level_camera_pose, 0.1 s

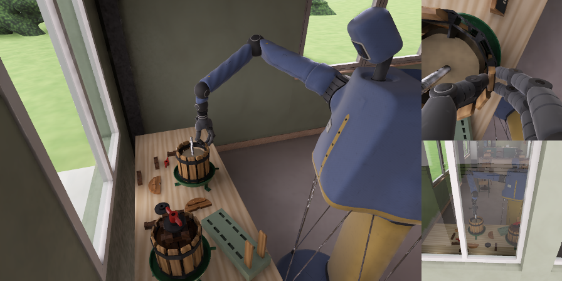R -61 822 1270, 4 100 2, 85 -4 52, 6, tips 0 -15 176, 15 14 178, -15 13 178. Base. Camera 1095, -2 54 84, 100 4 0
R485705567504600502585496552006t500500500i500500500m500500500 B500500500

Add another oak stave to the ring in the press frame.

R485707567504600501585496552000t500526487i500479490m500479491
